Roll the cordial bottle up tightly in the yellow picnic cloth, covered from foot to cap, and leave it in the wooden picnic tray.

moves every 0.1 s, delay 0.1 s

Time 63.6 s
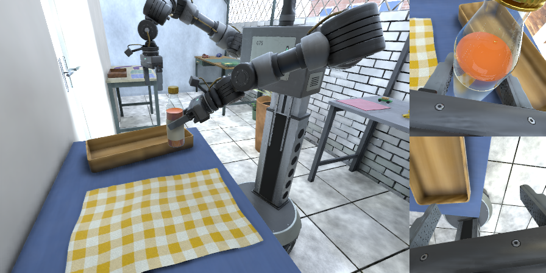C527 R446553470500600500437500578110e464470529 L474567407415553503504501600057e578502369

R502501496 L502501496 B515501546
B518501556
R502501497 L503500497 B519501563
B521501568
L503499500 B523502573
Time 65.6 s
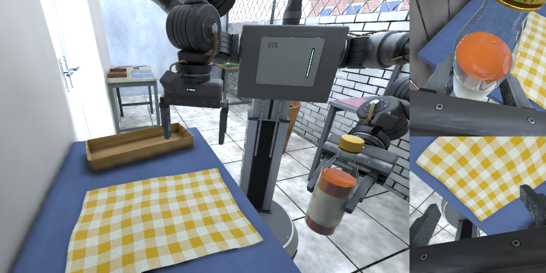C527 R493553352500600500402500518110e469471406 L556567321433552447438500579057e660502361

R497504498 B525499446
B529499436
R497502500 L497500500 B532498430
B535498425
R498501500 B536498422
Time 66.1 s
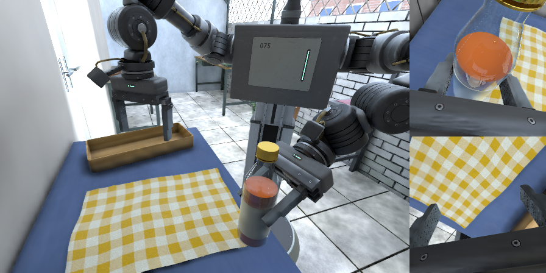C527 R462553360500600500408500539110e452471417 L516568316423552463457500590057e630502335

B535497423
B533498426
B531498434
B528498440
B523498451
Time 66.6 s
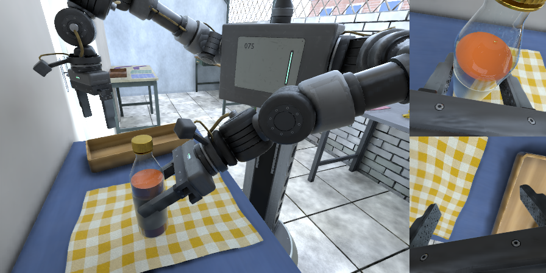C527 R428553379500600500422500562110e434471437 L469568323416553485483500599057e583502310

L501500500 B517499465
R502501499 B511499479
L504499499 B504499491
R503499498
L503499499
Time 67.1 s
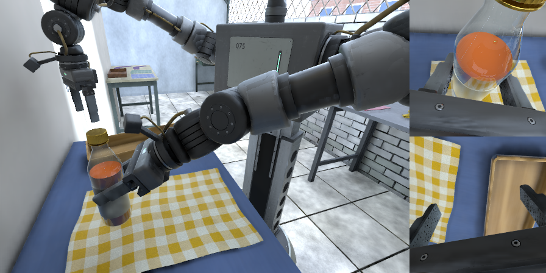C527 R417554388500600500428500570110e428471448 L452568328415553493492500600057e560502303

hold
R498503500
L498501499
hold
L501499500
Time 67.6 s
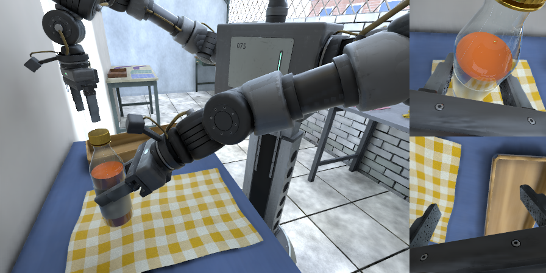C527 R418554387500600500428500570110e428471447 L453568328415553493492500600057e561502303

hold
hold
hold
R504504500500498500460 L501503501503498498500 B500500500
R512506500500496500460 L505505504506494496500
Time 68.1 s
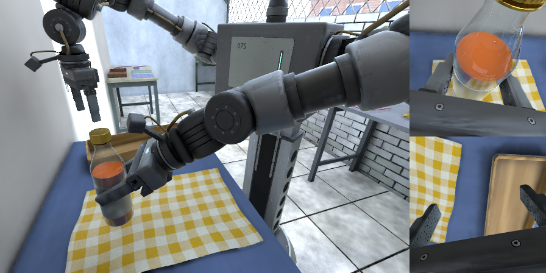C527 R418554387500600500428500569110e428471447 L453568328415553493492500600057e561502303

R523510500500492500460 L510508508510490493500
R532513500500489500460 L514511511514486491500
R538516501500487500460 L516513512518483489500
R541518500500485500465 L517515513520481487500
R543519500500485499500 L518516514520481486500e484487511
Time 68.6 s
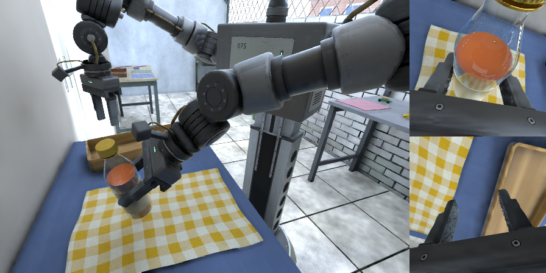C527 R433559388500600500417500555049e428472447 L460573333427568490468479592057e557499305

R543518500500485499500 L518516515520481486500
R544518500500485500500e508500484 L518515516521480486500
R544519500500485500500e510501481 L519515516521480486500
R544518500500485499500e510503479 L520515516520480486500
R543518500500485499500e511505477 L519515516520481486500
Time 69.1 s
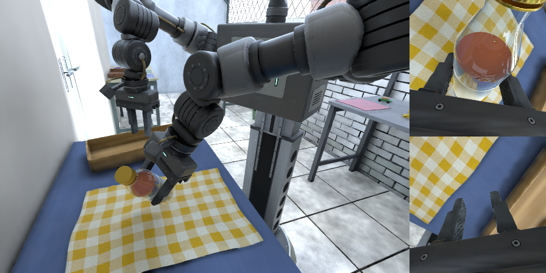C527 R457569388499600500405500531035e430474439 L470581341449586497432462563057e551497309

R542518500500485500500 L518514517521481486500
R543519500500485500500 L518514518521481486500
R543518499500485499500 L518513518521481486500
R544518500500485499500 L518513517521481486500
R543518500500485500500 L517513517520481486500
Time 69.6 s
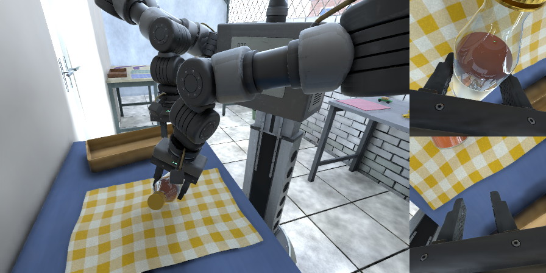C527 R480578388500600500400500504035e438479424 L480588350471594518408468520057e550503309

R542518500500485500500e528507469 L517512518520481487500
R542518500500485500500e531507469 L517511518520481487500
R541517501501486499500 L516512517520482487500
R534514500500488499500 L512515513516485489500
R525512500500491500500 L509519511512488492500
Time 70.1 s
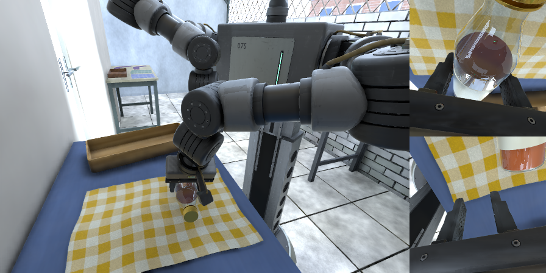C527 R502586388500600500403500477035e452484408 L489595359483589543403491479057e554515305

R514508501500495500500 L504521507507493495500e505515499
R506504500500497500500 L502521503504497498500
L500516501
L499511500
R499501500 L499506500
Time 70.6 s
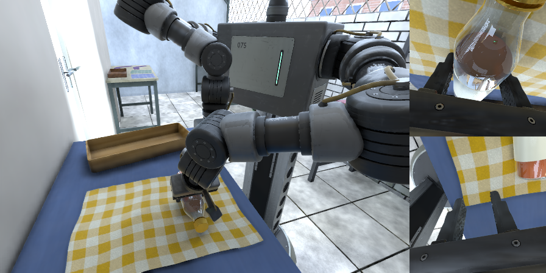C527 R508589388500600500405500470035e458487402 L491605362484585550405500470057e556524305

L499504500500500500526
L500503499
hold
hold
hold
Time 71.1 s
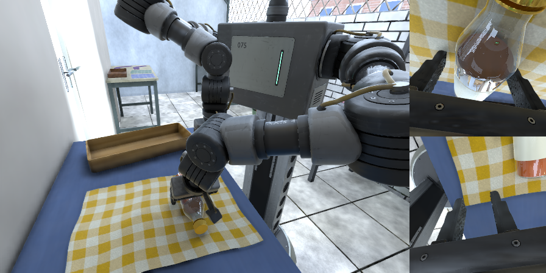C527 R508588388500600500405500470035e458487402 L491606362484585550405500470083e556526305

hold
hold
hold
L498502500
R498502499 L497502499
L497502499
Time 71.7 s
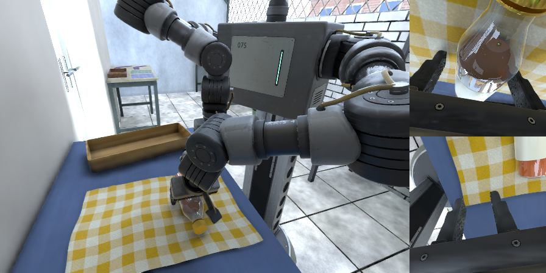C527 R508588388500600500405500470035e458487402 L491606362484585550405500470083e556526305

hold
hold
L500494496498500499500
L502486492495500498500
L505476486491500497500
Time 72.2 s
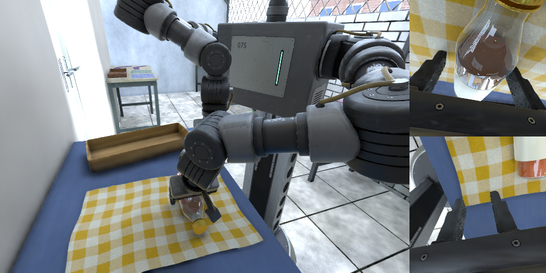C527 R507589388500600500405500470035e458487402 L491604361485586548405500470083e555525305

R499502500 L509470482488500495500
R500503500 L519475479486500495500
R500505499 L530484478484500494460e507465498
R502511498 L541494477483500494460e510470498
R504517498 L545501477482501494460
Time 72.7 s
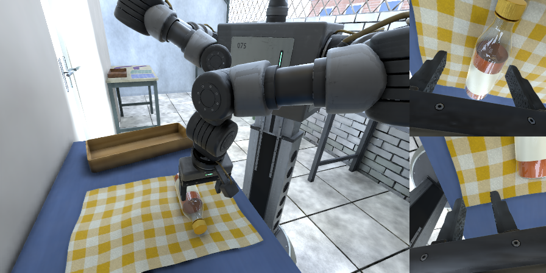C527 R508590388500600500405500470035e458488402 L501592351492596526405500469075e557509304

R505522498 L543511482485501494467
R505525497500500499500 L538519487488500495500
R505525497 L531527493491500496500
R504525498 L524530497494500498500
R503523499e506514494 L516529499496500498500
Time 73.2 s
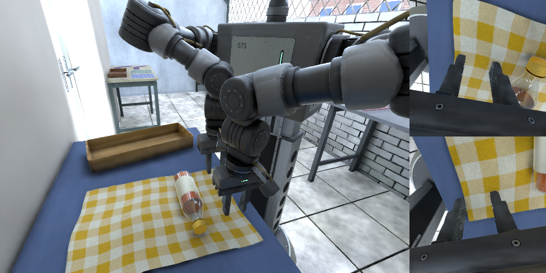C527 R511601387500600500405500470035e460497398 L521600344499600503405500470035e560506303

R501521499 L509524499
R500516499 L503518500
R499512499e497514500 L500512500
R499508500e495512501 L498507500
R499505500e497510501 L498505500
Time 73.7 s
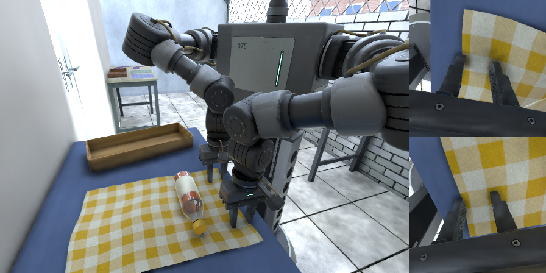C527 R512609386500600500405500470035e461506396 L525609344500600500405500470035e560514302

R499505500500500500490e497508501 L499505500500500500490
R499505500500500500490e500505500 L499505500500500500490
R499505500500500500490e502501499 L499505500500500500490
R498505500500500500490e502498499
R498505500501500500490e502500499 L499505499501500500490
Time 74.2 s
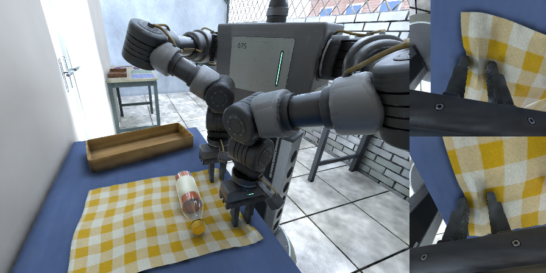C527 R512609386500600499405500470019e460509396 L525609344500600500405500470025e560514302

R498505499501500500497 L498505499501500500490
L498505499500500500490
hold
L499505499500500500497
hold
